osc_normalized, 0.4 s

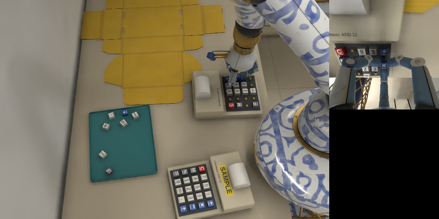R 228 -260 47, 0 0 -100, -50 -86 0, 16, tips 0 -16 133, 14 8 133, -14 8 132. Base. Camera 443 350 974, 2 -48 -88, -100 4 -4

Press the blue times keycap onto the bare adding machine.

[0.008, -0.004, -0.009, 0.000, 0.000, 0.000, 0.98, 0.000, 0.000, 0.000, 0.000, 0.000, 0.000, 0.000, 0.000, 0.000, 0.000, 0.000, 0.000]
